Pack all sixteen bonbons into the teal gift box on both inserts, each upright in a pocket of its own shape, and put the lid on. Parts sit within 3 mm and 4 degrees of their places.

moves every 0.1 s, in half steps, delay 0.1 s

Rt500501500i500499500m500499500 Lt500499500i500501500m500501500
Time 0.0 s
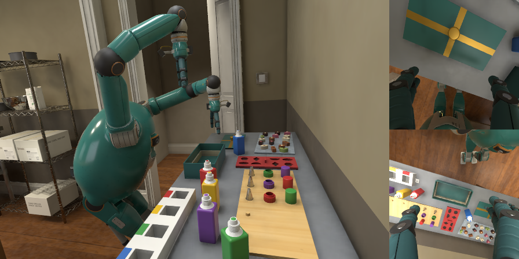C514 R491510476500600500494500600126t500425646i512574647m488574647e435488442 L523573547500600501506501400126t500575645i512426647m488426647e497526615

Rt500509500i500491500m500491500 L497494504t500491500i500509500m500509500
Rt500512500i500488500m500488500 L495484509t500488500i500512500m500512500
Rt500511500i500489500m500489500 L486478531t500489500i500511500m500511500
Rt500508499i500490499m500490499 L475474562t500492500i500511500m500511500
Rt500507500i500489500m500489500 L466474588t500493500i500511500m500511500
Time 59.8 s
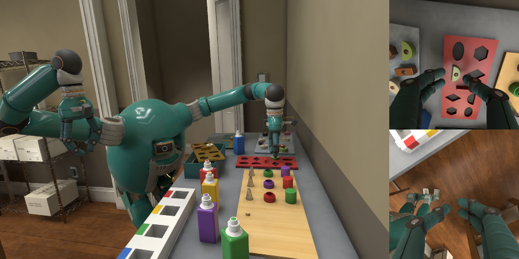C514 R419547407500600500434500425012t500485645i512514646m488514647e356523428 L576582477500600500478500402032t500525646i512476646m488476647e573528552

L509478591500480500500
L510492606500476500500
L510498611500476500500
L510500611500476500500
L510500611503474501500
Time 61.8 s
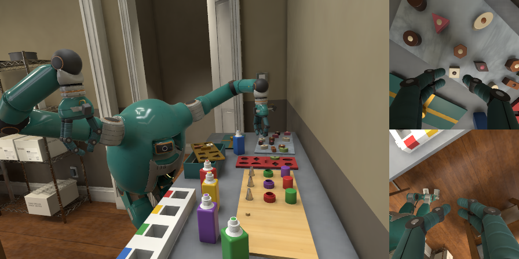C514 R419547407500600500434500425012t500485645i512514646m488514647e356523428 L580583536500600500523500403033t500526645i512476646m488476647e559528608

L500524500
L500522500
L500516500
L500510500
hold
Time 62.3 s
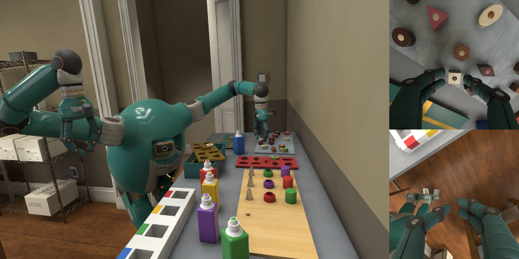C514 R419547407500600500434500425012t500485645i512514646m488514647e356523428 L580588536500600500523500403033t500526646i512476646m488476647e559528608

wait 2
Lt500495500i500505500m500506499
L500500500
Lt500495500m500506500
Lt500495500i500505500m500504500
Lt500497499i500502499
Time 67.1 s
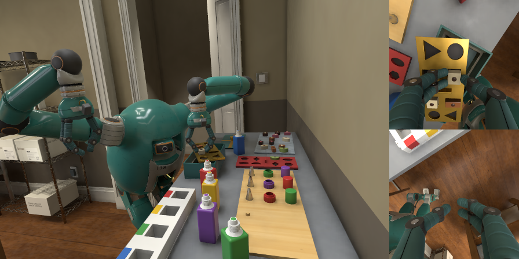C514 R419547407500600500434500425012t500485645i512514646m488514647e357524428 L502573465500600500401500486021t500520645i512481646m488482646e556521516

L500502500
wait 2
Lt500498499i500502499m500502499
Lt500501500i500501500m500501500
Lt500502500i500498500m500498500
Lt500502500i500497500m500497500
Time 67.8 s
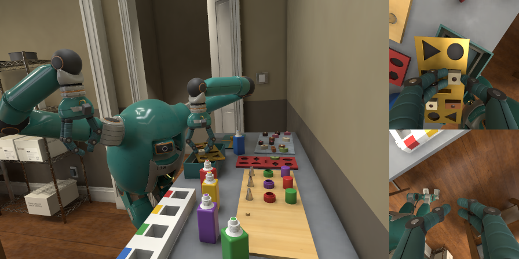C514 R419547407500600500434500425012t500485645i512514646m488514647e357524428 L502573465499600500401500486023t500521645i512481646m488481646e556521516

Lt500503500i500496500m500496500
Lm500496500
Lt500502500i500497500
hold
Lt500501500m500499500
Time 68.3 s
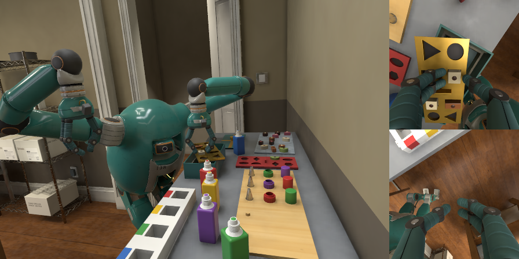C514 R419547407500600500434500425012t500485645i512514646m488514647e357524428 L502573465499600500401499486031t500524645i512476646m488476646e556521516

hold
L500492500
L500480500
L505460506
L517440516
L536438538500498500500
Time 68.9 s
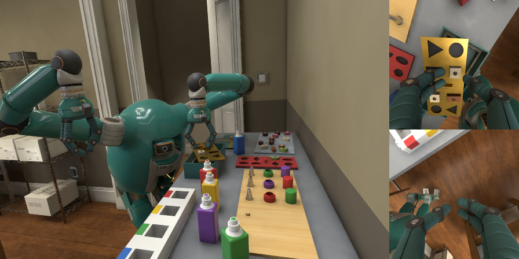C514 R419547407500600500434500425012t500485645i512514646m488514647e357524428 L504565466499600500401499486032t500525645i512476646m488476646e556517519

L561456566500496500500
L581478583500496500500e551496600
L585494587502494499500e551502613
L585500587502494499500
L585500587502496499500
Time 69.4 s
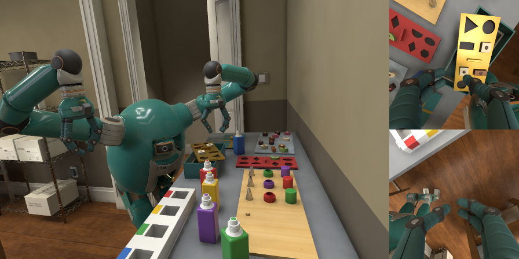C514 R419547407500600500434500425012t500485645i512514646m488514647e357523428 L526559490500600500402500481032t500525645i512476646m488476646e568517546

L586500589502496499500
L585500590502494499500
L586500589
L585500587500496500500
L585500587500494500500
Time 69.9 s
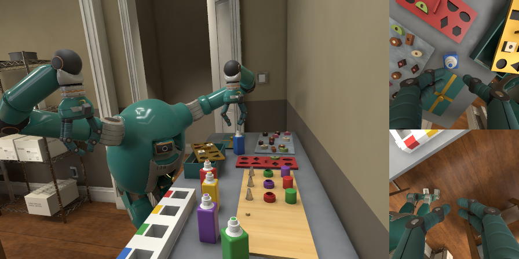C514 R419547407500600500434500425012t500485645i512514646m488514647e356523428 L546559512499600500403499477032t500525645i512476646m488476646e570523579

L586500589501494497500
L584500588501496497500
L585500587502496499500
L585498587502494499500
L585500587e458508568
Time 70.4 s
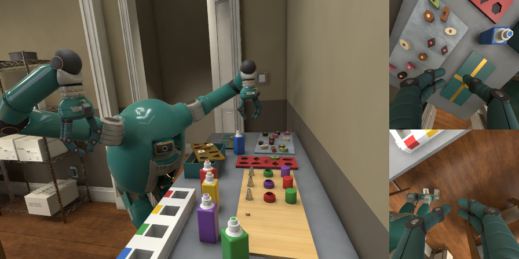C514 R419547407500600500434500425012t500485645i512514646m488514647e356523428 L569559537499600500404499472032t500525645i512476646m488476646e559526606

L585504587499496498500
L585510587499494498500
L577530578502494499500
L560562562
L539578539e478506524
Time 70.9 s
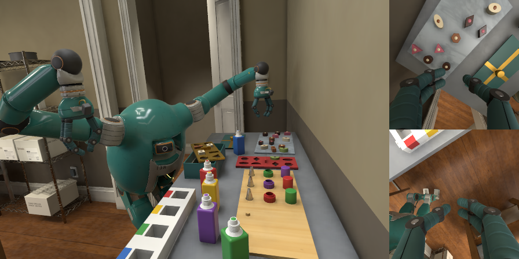C514 R419547407500600500434500425012t500485645i512514646m488514647e357524428 L589566559499600500405499468032t500525645i512476646m488476646e549527618

L517578516e486506516
L504564503e490504512
L500542500
L499522498
hold
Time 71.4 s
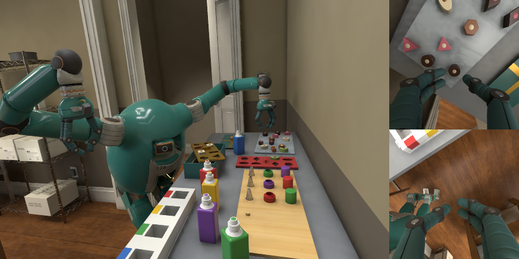C514 R419547407500600500434500425012t500485645i512514646m488514647e357524428 L591581561500600500405500468032t500525645i512476646m488476646e547528620

L500502500
hold
L500500500500498500500
hold
hold
L500504500t500501500i500499500m500499500
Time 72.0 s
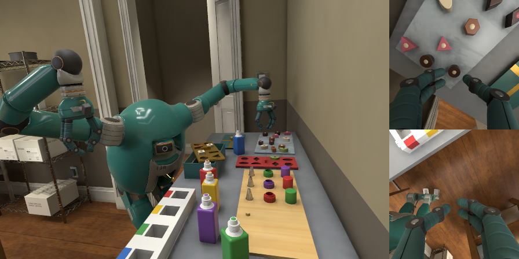C514 R419547407500600500434500425012t500485645i512514646m488514647e357524428 L591581561500600500405500468032t500525645i512476646m488476646e546528620

L500510500
L499518498
L497524499
L499526498
L500522500
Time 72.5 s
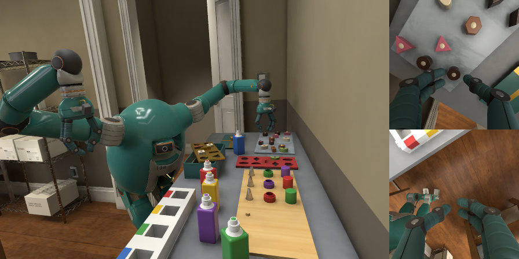C514 R419547407500600500434500425012t500485645i512514646m488514647e357524428 L591585561500600500405500468034t500526645i512475646m488475647e546528621

L500516500499502498500
L500508500
L500504500
hold
hold
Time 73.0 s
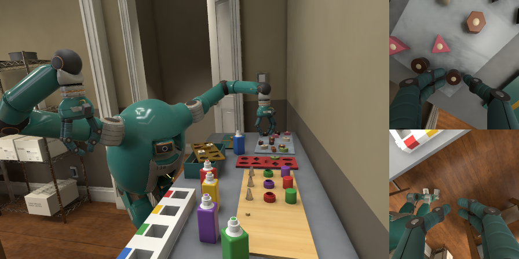C514 R419547407500600500434500425012t500485645i512514646m488514647e357524428 L591588561500600500405500468034t500526645i512475646m488475647e546528621

hold
Lt500495500i500505500m500505500
hold
Lm500505500
L500500500501498502500t500495500i500505500m500505500
Lt500499500i500501500m500501500
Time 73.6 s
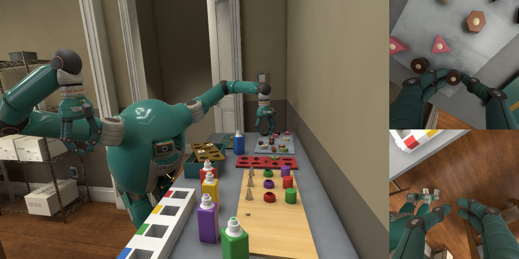C514 R419547407500600500434500425012t500485645i512514646m488514647e357524428 L591588561500600500405500468024t500521645i512480646m488480647e546528621

L500498500t500496499i500503499m500503499
L500488500t500497499i500501499
L500470500t500496499i500503499m500504499
L500440500t500496499
L496414497
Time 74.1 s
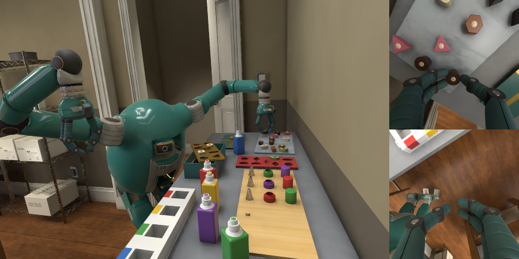C514 R419547407500600500434500425012t500485645i512514646m488514647e357524428 L591581561500600500405500467022t500520645i512481646m488481646e546527620

L484398481t500496499
L468396462e529502472
L447424437500498500500t500495499m500504499e539502461
L429458415t500495498i500503499
L421484403501496502500
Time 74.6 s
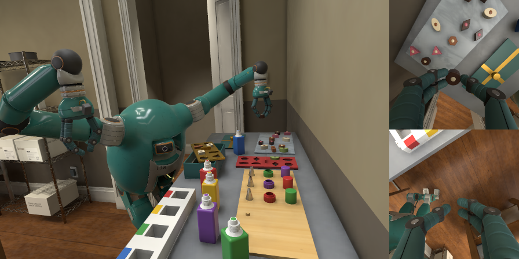C514 R419547407500600500434499425012t500485645i512514646m488514647e357524428 L578559545500600500406500467021t500519645i512481646m488481647e554527613

L416496398501496502500i500504499
L416500398
L416500401498498501500
L415500399498496501500e542490399
L414500402e533484390
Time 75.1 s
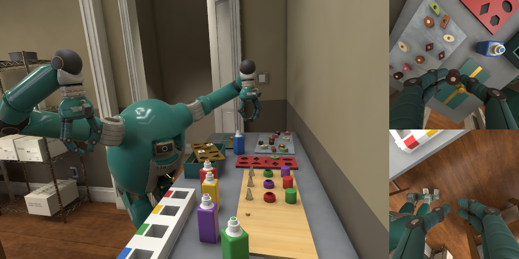C514 R419547407500600499434499425012t500485645i512514646m488514647e357524428 L556559517501600500407501464021t500519645i512481646m488481647e567525590

L407500410499496503500e523482388
L398500423e512482389
L388502439500496500500e501476394
L381502454500496500500e492474399
L377504467e484472405
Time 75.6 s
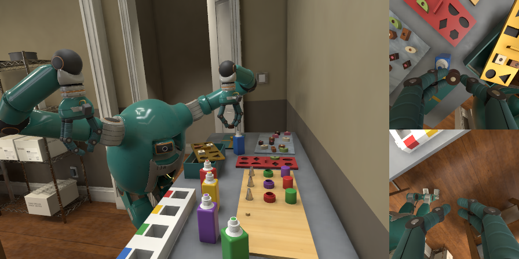C514 R419547407500600500434499425012t500485645i512514646m488514647e357524428 L530559500501600501408501461021t500519645i512481646m488481647e570519560

L384512477499498503500e477472413
L412530485
L444544490499498503500
L473542495
L493530499
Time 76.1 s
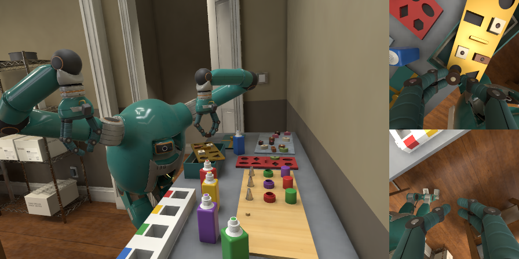C514 R419547407500600500434500425012t500485645i512514646m488514647e357523428 L509567496500600500408500460021t500519645i512481646m488481647e567516543

L501514502m500505499
hold
L500500500
hold
L500502500
L499508498499500498500
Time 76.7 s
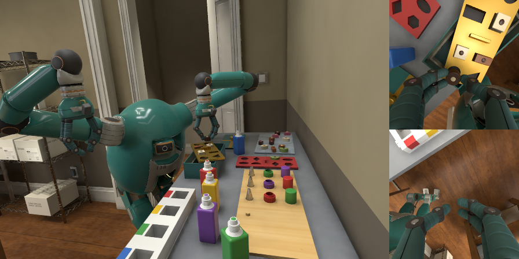C514 R419547407500600500434500425012t500485645i512514646m488514647e356523428 L509569496499600500408500460021t500519645i512481646m488481647e567517543

L499514498
L500514500
L500512500
L500510500
L500508500
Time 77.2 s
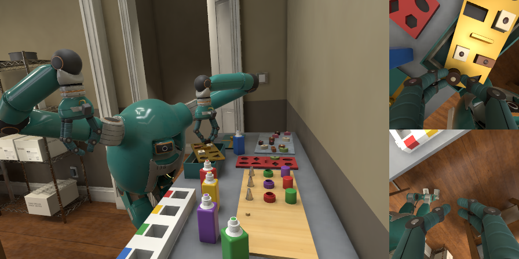C514 R419547407500600500434500425012t500485645i512514646m488514647e356523428 L509572496500600500408500460021t500519645i512481646m488481647e567519542

L500506500
hold
hold
hold
Lt500498499i500501500m500503499
Lt500501500i500501500m500501500
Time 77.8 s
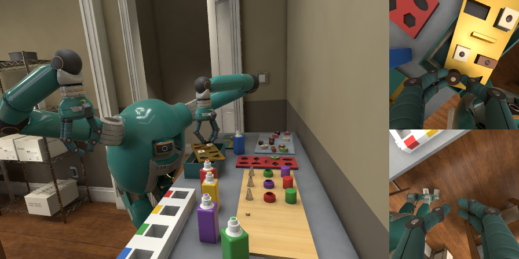C514 R419547407500600500434500425012t500485645i512514646m488514647e356523428 L509573496500600500408500460021t500520645i512481646m488481647e568519542

Lt500501500i500498500m500498500
Lt500502500i500497500m500497500
Lt500503500i500496500m500496500
Lt500503500
Li500498500m500497500
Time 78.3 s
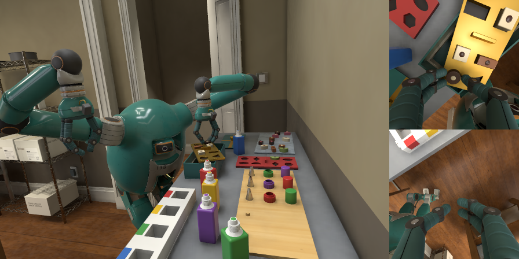C514 R419547407500600500434500425012t500485645i512514646m488514647e356523428 L509573496500600500408500460030t500524645i512477646m488477647e568519542

Lt500502500
Li500499500
L500498500
L500490500i500499500
L500480500
L507462505
L521440512500502500500
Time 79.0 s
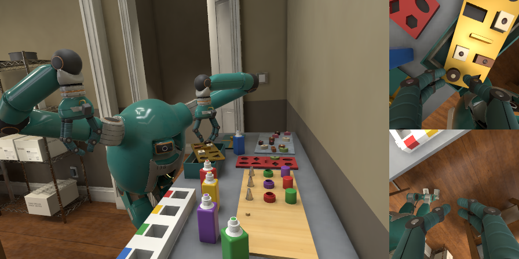C514 R419547407500600500434500425012t500485645i512514646m488514647e356523428 L510568496500600500408500460032t500525645i512476646m488476647e567518543

L549440523500506500500e508486561
L584460539502512499500e517504592
L606480548500514500500e518522609
L612494552500514500500e514530614
L612498552500514500500
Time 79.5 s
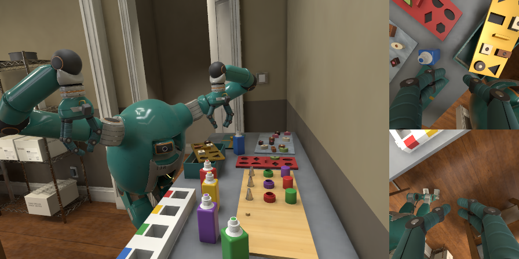C514 R419547407500600500434500425012t500485645i512514646m488514647e357524428 L532559507500600499405499469032t500525645i512476646m488476647e570520568

L613500553501516497500
L612502552501516497500
L612500550501514497500
L612500552502514499500
L612500552502516499500
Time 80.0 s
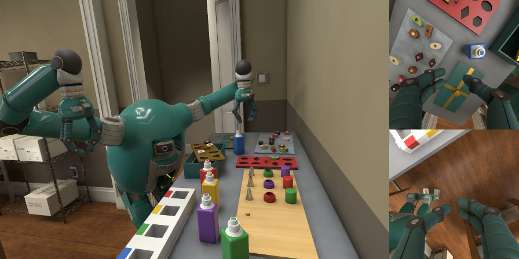C514 R419547407500600500434500425012t500485645i512514646m488514647e357524428 L562559521499600500402500482032t500525645i512476646m488476647e567526591

L612504552499516498500
L610510551499516498500
L598530545501514497500
L580562536501510497500
L554580523501508497500
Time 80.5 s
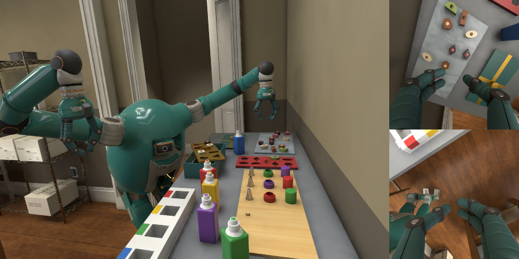C514 R419547407500600500434500425012t500485645i512514646m488514647e357524428 L590569536500600500400500495032t500525645i512476646m488476647e562528601

L522580509
L504564500
L499542498
L499522498
L500508500
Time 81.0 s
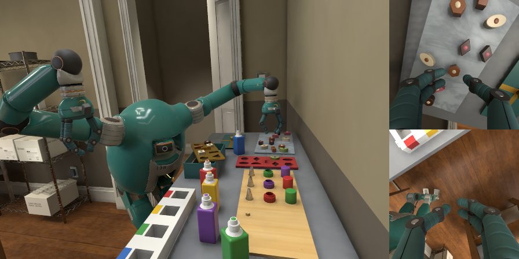C514 R419547407500600500434500425012t500485645i512514646m488514647e357524428 L592581536500600500400500497032t500525645i512476646m488476647e561529604

L500502500
hold
hold
L500504500t500501500i500499500
L500510500
L500518500498502501500
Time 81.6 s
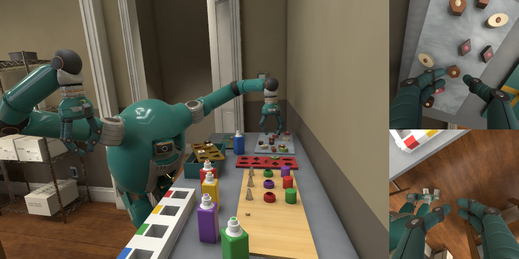C514 R419547407500600500434500425012t500485645i512514646m488514647e357524428 L592582536500600500400500497033t500526645i512475646m488476647e561529604

L500524500
L498524501500502500500
L500522500
L500516500500502500500
L500510500
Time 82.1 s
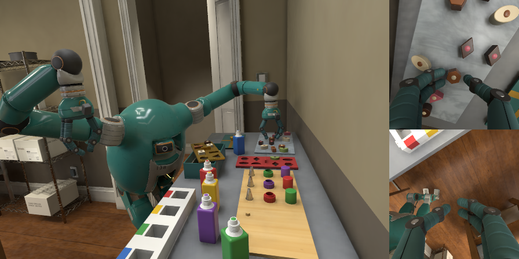C514 R419547407500600500434500425012t500485645i512514646m488514647e357524428 L592588536500600500400500499034t500526645i512475646m488476647e561529604

hold
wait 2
Lt500496500i500505500m500506500
L500500500
Lt500496500m500506500
Lt500496500i500505500m500504499
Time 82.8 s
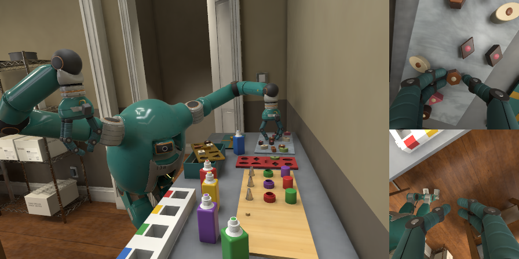C514 R419547407500600500434500425012t500485645i512514646m488514647e357524428 L592588536500600500400500499026t500523645i512479646m488480647e561529604

L500502500t500496500
L500500500t500499500i500501500
L500488500t500497499i500502499m500503499
L500472500
L500446500t500496499i500503499m500504500
